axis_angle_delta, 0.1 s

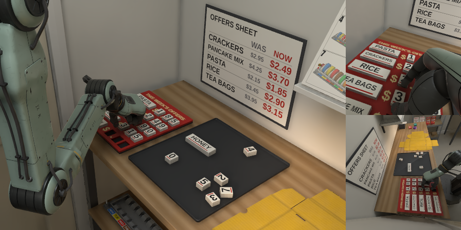R 361 403 50, -9 40 -91, 97 26 2, 23, tips 20 28 148, 20 87 150, 8 52 88, -13 48 78. Camera 100 -685 775, 32 78 -53, 93 -36 2

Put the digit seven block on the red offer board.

position: 1.5 -1.3 0.5; rotation: 0.00 0.01 -1.00 8.6; gripper: 1.6; thumb: 0.0 0.4 0.0; index: 0.1 -0.6 0.0; middle: 0.0 0.0 0.2; ring: 0.0 0.0 0.1
